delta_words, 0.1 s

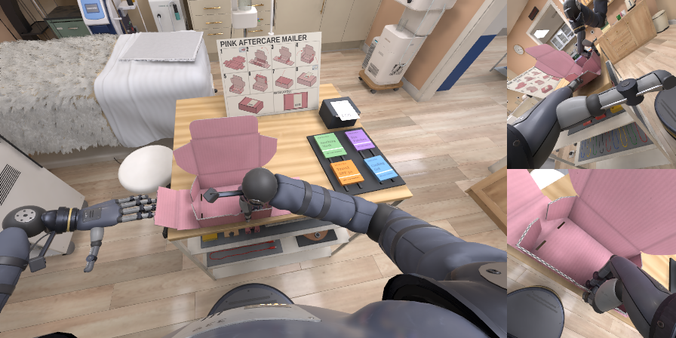R -20 573 249, 1 95 -32, -19 32 93, 0, tips 15 31 123, 23 43 123, 4 45 123, -12 45 120, -27 49 109. L -358 596 217, 31 94 12, -89 33 -32, 96, tips 122 -1 31, 27 -143 97, 4 -151 104, -18 -145 97, -39 -123 85. Base. Head -8 54. Camera 1481, 0 81 59, 100 0 0

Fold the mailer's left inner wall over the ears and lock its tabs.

R down 2 near 1 tipnear 1t502528489i497494497m502489492r500499499l500501500 L right 18 up 29 away 1 tipnear 1 ccw 1 tipleft 1t500500500i500500500m503494493r500500501 B500500500
